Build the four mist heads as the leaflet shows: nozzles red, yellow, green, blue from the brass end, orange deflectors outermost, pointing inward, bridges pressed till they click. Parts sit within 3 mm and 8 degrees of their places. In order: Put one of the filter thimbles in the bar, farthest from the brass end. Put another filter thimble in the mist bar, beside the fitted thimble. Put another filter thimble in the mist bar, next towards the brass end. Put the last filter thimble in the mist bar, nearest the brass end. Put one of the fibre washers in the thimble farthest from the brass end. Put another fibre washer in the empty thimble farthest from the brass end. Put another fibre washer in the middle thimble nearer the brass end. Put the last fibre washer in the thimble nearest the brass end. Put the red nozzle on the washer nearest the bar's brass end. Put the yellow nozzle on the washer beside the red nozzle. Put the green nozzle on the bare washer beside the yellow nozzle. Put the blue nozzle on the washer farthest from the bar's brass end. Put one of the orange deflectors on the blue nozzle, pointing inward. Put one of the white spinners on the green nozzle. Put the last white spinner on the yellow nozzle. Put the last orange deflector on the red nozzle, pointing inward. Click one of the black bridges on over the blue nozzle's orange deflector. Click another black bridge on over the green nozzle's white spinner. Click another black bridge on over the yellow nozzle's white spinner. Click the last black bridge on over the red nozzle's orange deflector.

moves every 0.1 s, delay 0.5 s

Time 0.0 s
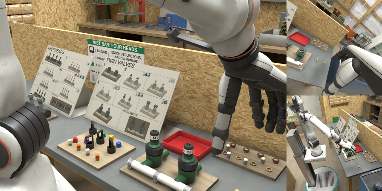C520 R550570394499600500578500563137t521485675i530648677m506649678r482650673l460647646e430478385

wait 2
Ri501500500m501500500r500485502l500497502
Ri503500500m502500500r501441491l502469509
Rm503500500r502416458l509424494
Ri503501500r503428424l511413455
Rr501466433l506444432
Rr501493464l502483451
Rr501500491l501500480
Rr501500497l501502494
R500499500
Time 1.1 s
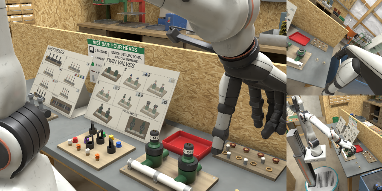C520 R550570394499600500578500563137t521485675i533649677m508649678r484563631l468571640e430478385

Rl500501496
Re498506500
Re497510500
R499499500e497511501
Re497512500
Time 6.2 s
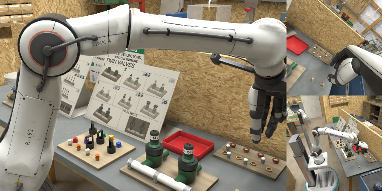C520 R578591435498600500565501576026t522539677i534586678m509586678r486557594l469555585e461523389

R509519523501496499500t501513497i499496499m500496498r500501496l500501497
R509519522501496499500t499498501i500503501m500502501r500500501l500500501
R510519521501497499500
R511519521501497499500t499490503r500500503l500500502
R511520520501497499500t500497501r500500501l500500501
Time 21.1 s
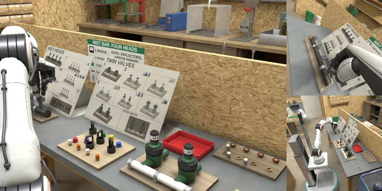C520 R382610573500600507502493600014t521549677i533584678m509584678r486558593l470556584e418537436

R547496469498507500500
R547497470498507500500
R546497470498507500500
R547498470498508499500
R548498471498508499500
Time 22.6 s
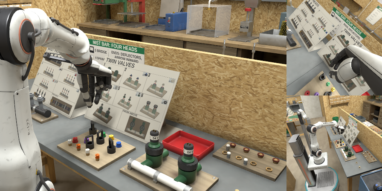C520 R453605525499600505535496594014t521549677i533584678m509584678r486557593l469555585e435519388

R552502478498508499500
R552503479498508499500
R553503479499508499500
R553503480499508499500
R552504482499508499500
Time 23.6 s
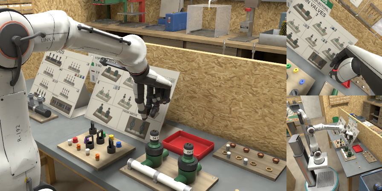C520 R508607501499600503559499581014t521549677i533584678m509584678r486557593l469555585e436519388

R553510489499507498500
R554512491499507498500
R554514494499506499500
R551516499500505499500
R547518503
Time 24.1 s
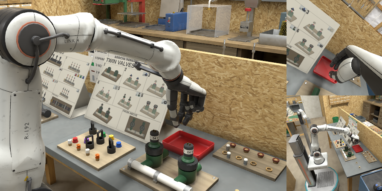C520 R536611492498600501570500571014t521549677i533584678m509584678r486557593l469555585e447521396

R539518506500502498500
R528516507
R517512505
R508509502
R503504501
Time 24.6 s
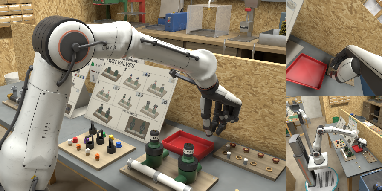C520 R564618489498600500577502564014t521549677i533584678m509584678r486557593l469555585e465527406

hold
hold
hold
hold
R499500500
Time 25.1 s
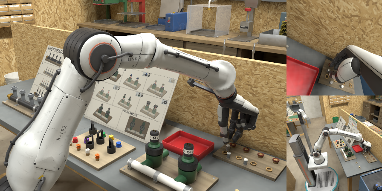C520 R575626492498600500578501563014t521549677i533584678m509584678r486557593l469555585e472532411

hold
hold
R499499499
hold
hold
hold
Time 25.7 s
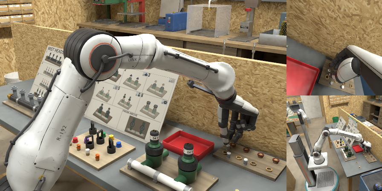C520 R575626492499600500578501563014t521549677i533584678m509584678r486557593l469555585e472532411

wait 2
R498505502
R496511503
R497512502
R499509500
R499507499
R499505499
R500502500
hold
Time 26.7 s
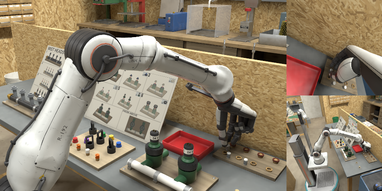C520 R574630493499600500578501563014t521549677i533584678m509584678r486557593l469555585e472532412

hold
Rt500504500i500496500m500497500
Rt500506500i500494500m500495500
Ri500494500m500495500
R499499499t500505500i500493500m500495500
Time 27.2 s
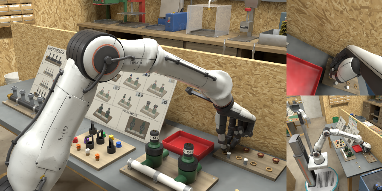C520 R574633493499600500578501563014t521549677i533584678m509584678r486557593l469555585e473533412

Rt500502499i500498499m500499499
Rt500505498i500498498m500498498r500500498l501501498
Ri500500499r500500496l501501496
Rt500505499i500499500m500497499r500500496
Rr500500496l500500496
Ri499498499m500496499r500501496l500501497
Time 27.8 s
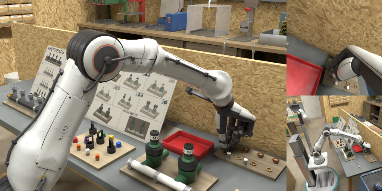C520 R574632493499600500578501563004t521554677i534577679m509579679r486557593l469555585e473533412

hold
R500498499
R500494499r499501498l500500498
R498488498
R489480495
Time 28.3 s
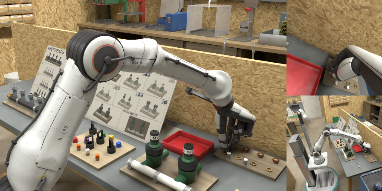C520 R574633493499600500578501563003t521555677i534577678m509580678r486557589l470556580e473533412

R477475492
R464474490500498500500
R454477491500496500500t501506498m499496498r500501499
R448479496500495501500l501501499
R447482501499494501500t501507498i500498500r500501498l501501498
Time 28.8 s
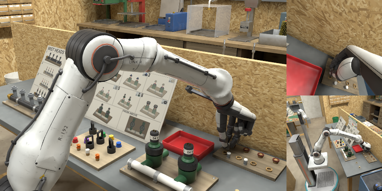C520 R574629493499600500578501563003t521554677i533577678m509580678r486558585l469557577e471531410

R446485506499493501500t500506498m500496498r500501498
R445486509499492501500r500501498
R446488511499492502500i499497499
R446489513500492502500
R447490514500493502500
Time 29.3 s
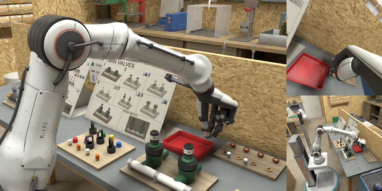C520 R551617490500600501574499567002t522555677i533577678m509579678r486559584l469558576e452522399

R446491516500492501500
R447492518500492501500
R448493519500492502500
R448493521500492502500
R449494521500492501500
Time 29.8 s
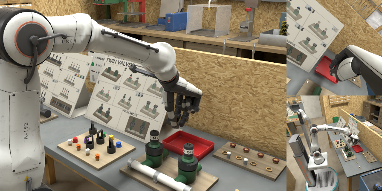C520 R522610496501600500564499577002t522555676i534577678m509579678r486560582l469558575e439519390

R449494523500492502500
R449494524500493502500
R451496525500493501500
R450496526501492501500
R452497526501492501500
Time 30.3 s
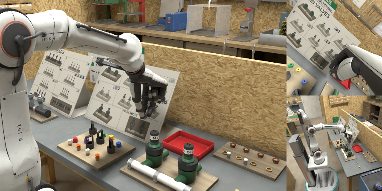C520 R494606507501600500553500585002t522555676i533577678m509579677r486560582l470558575e435519386

R452496527501492502500
R452498529500492502500
R452498530500492501500
R453498530501492501500
R455498531501493501500
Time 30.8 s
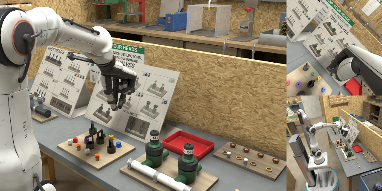C520 R467604521501600500540500592002t522555676i533577678m509579677r486560582l470558575e435519391

R455499532501494501500
R456501532501495501500
R459502532502496501500
R463503530
R474504522501499501500t499506498l500501499
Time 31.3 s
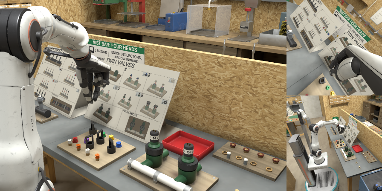C520 R441603538501600499526501596002t522555676i533577678m509579677r486560582l469558575e434521405

R483505515
R493503507
Rt499505499i500498500m500497499
Rt499504499i500499499l501499501
R501499499501500501500r500500501l501499502
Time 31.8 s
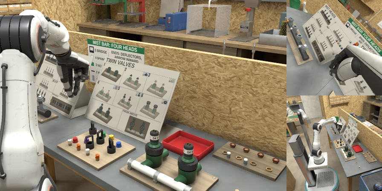C520 R419604555501600499520501598002t522555676i533577678m509579677r486560582l469558575e430527421

Rr500499502
Ri500499500
hold
hold
hold
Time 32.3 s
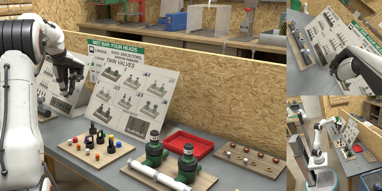C520 R416605558500600500519500598002t521555677i534577678m509579678r486560582l469558574e429528423

R501499498
hold
hold
hold
B499503500
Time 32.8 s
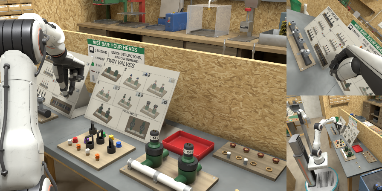C520 R416606558500600500519500598002t521555677i534577678m509579678r486559584l469558576e429528423

B495512500
B490524500
B486536500
B482546500
B479553500
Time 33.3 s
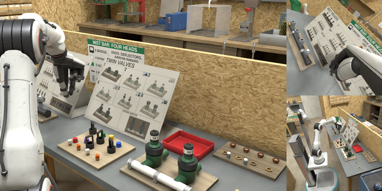C520 R416605558500600500519500598002t521555677i534577678m509579678r486559584l469558576e429528423

B478556500
B477558499
B478556499
B480551500
Rt501505499 B483543500
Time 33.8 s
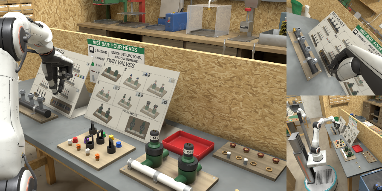C520 R397606569499600500519500598002t521555677i534577678m509579678r486559584l469558576e410528434

B487531500
B492520500
hold
hold
hold
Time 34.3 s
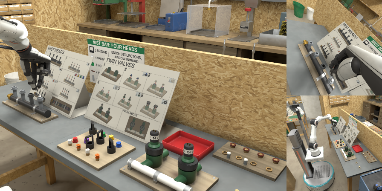C520 R370606584500600500519500598002t521555677i534577678m509579678r486559584l469558576e383528448

hold
hold
R500499499
hold
hold
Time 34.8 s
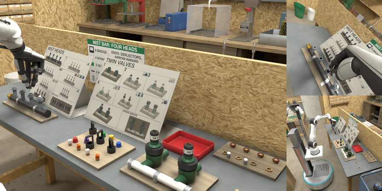C520 R366605586500600500519500598002t522555677i534577678m509579678r486559584l469558576e379527451

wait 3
R499505499501500500500
R498512498502500500500
R498513498
R500509499
R501507499
R501506499
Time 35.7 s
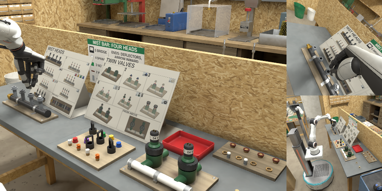C520 R366606587500600500519500598002t522555677i534577678m509579678r486559584l469558576e379528451

R500505499
R500504499
R500502499
hold
hold
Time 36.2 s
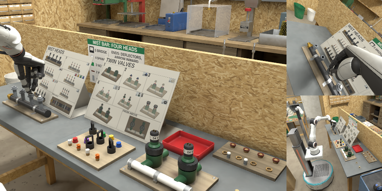C520 R366612586500600501519499598002t522555677i534577678m509579678r486559584l469558576e378528451

Rt500502499m500498499
Rt499500500i500499500m500499500
Rt500499500i500501500m500501500
Rt500499500i500502500m500502500
Rt500498500i500504500m500503500
Rt500497500i500504500m500504500
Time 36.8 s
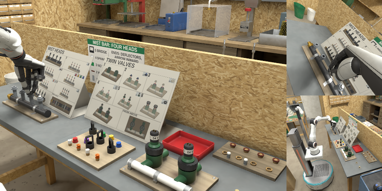C520 R366613586500600502519498598002t522555677i534577678m509579678r486559584l469558576e378528451

Rt500495500i500506500m500506501r500499503l500499502
Rt500497500i500504500m500506501
Ri500502500m500505501l500499502
Rr500500503l500500502
Rm500498500l500500502
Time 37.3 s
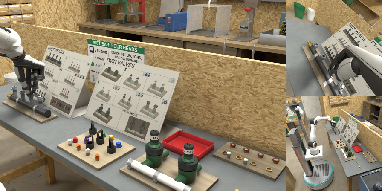C520 R366614586500600502519498598006t521553677i534580678m509581677r486559584l469558576e378528451

Rm500496500r500500503l500500502
Rr500500503l501500502
Rl501500502
Rm500499499r500500503l501500502
R501495498l500500502
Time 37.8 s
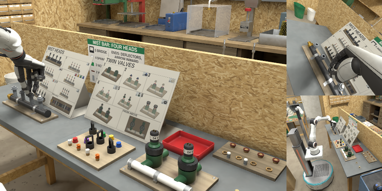C520 R366614586500600502519499598016t521549677i534584678m509588678r486558588l469557579e378528452

R501487498m500499499r500499502
R510481492l500499502
R526482481
R538486473500502500500
R543490470500503500500
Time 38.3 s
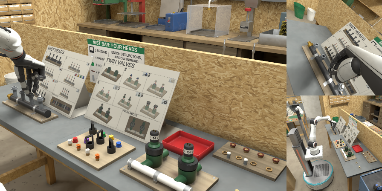C520 R366614586500600502519499598014t521549677i534584678m509584678r486558592l470557582e378528451

R544494470500504500500
R546495469499505500500
R546496470499507499500
R545497471499508499500
R545498471499508500500
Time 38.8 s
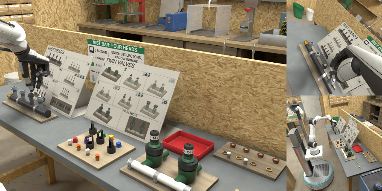C520 R377606578500600502521498598014t521549677i534584678m509584678r486557594l469556584e382523439

R547498470499508500500
R546499471498508499500
R546500472498509499500
R547500472499509499500
R548499472499509499500
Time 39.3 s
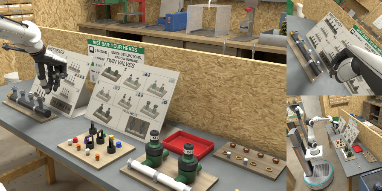C520 R402604562500600503532497595014t521549677i534584678m509584678r486557594l469556584e385520425

R546500473499508499500
R547500473499508499500
R548501473499509499500
R548501473499509499500
R547501474499508499500
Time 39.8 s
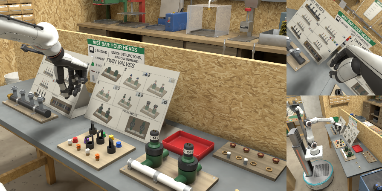C520 R427604546499600502547498588014t521549677i534584678m509584678r486557594l469556584e385519416

R547501474499508499500
R548501474499509499500
R549501474499509499500
R549502474499509499500
R548503475499508499500
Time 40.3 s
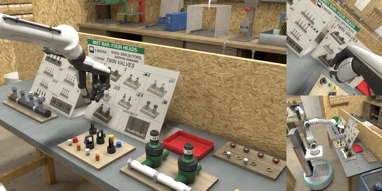C520 R452604531499600502560499580014t521549677i534584678m509584678r486557594l469556584e384519414

R548503475500508499500
R549503475500509499500
R548503476499509499500
R549504476499509499500
R549504476499509499500
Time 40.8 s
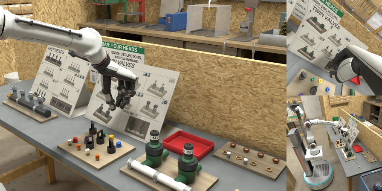C520 R478605517499600501572500569014t521549677i534584678m509584678r486557594l469556584e389519418

R549504476500508499500
R548504477500508498500
R549505477499509498500
R549505478499509499500
R549506478500509499500
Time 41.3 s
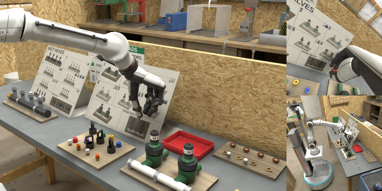C520 R504607504498600501582501557014t521549677i534584678m509584678r486557594l469556584e399521423

R549506478500509499500
R549507478499508498500
R549507479499508498500
R549508480500508499500
R548510481500507499500
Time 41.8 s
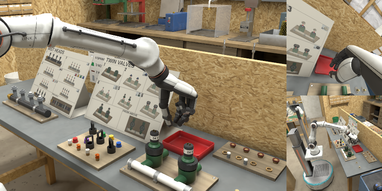C520 R531610491498600501590501543014t521549677i534584678m509584678r486557594l469556584e415526427

R549511480500506498500
R547513482500504498500
R544515483
R536516487500501498500
R526516491500501498500
